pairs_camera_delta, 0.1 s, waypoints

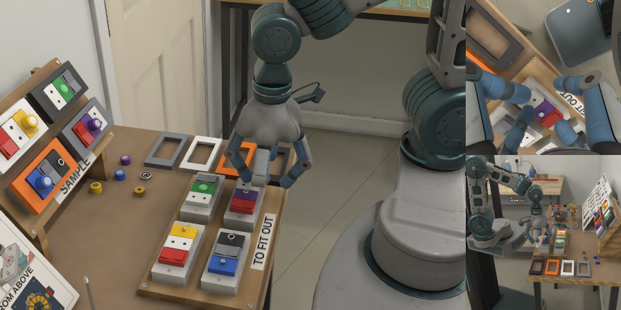R 58 37 856, -1 81 58, -22 57 -79, 48, tips 0 -33 129, 33 0 158, 0 34 127, -33 0 158. Base. Camera 1453, 0 -81 -58

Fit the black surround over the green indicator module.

position x=+0 y=-3 z=-2 rotation rx=-0.1 ry=+0.2 rz=-0.3 grip=-1 thumb thumb_x=+0 thumb_y=+0 thumb_z=+0 index index_x=+1 index_y=+0 index_z=+1 middle middle_x=+0 middle_y=-1 middle_z=+0 ring ring_x=-1 ring_y=+0 ring_z=+0 | base forward=+0 left=+0 turn_left=+0.0
